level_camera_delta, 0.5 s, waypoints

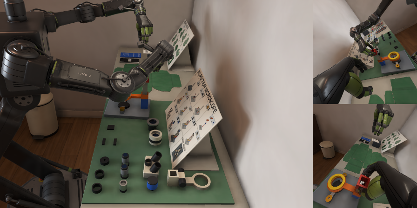R -19 561 1133, -34 94 1, 3 0 100, 31, tips 15 23 124, 24 69 125, 6 69 125, -10 43 56, -22 42 50. L -49 465 1367, 7 98 -17, -37 18 91, 51, tips 15 -14 124, 24 -80 125, 6 -80 125, -10 -41 66, -21 -39 59. Base. Camera 778, 3 54 84, 100 -6 0

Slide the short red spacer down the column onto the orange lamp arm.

R500504499500500500485t502523494i498487496m499489496r500500500l501499501 L500500500500500500501t500500500i500500500m500500500r500500500l501500500 B500500500
